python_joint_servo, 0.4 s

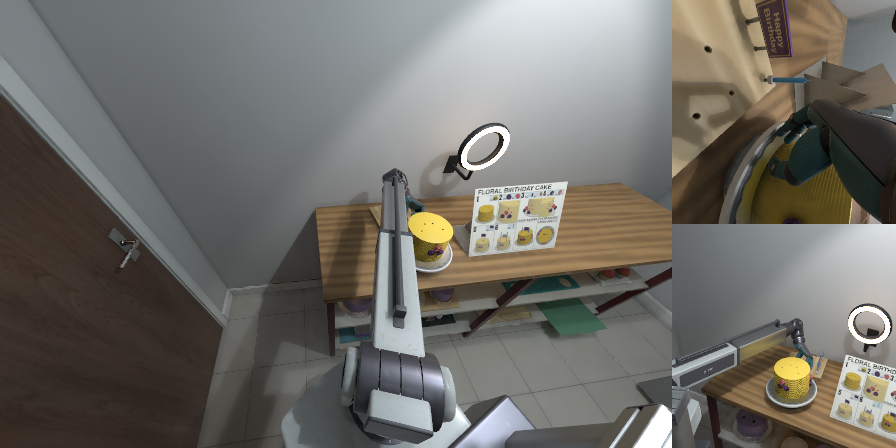R joints 39 85 279 -42 -103 44, 497 -520 929, -62 31 -72, -24 -95 -20, 33, tips 15 24 122, 24 74 123, 7 71 123, -9 31 78, -18 32 70. Torso joints 673. Base. Camera 25 131 1655, 62 -33 -71, -47 -88 0
arm.servo_j([0.680, 1.483, 0.279, -0.740, -1.804, 0.760])
arm.gripper.move(0.033)
arm.move_thumb(0.015, 0.024, 0.122)
arm.move_index(0.024, 0.074, 0.123)
arm.move_middle(0.007, 0.071, 0.123)
arm.move_ring(-0.009, 0.031, 0.078)
arm.move_little(-0.018, 0.032, 0.070)
torso.move(0.673)
base.move(0.000, 0.000, 0.000)

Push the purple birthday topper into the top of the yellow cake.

arm.servo_j([0.672, 1.542, 0.288, -0.684, -1.691, 0.858])
arm.gripper.move(0.022)
arm.move_thumb(0.015, 0.027, 0.122)
arm.move_index(0.024, 0.068, 0.123)
arm.move_middle(0.006, 0.068, 0.123)
arm.move_little(-0.018, 0.032, 0.071)
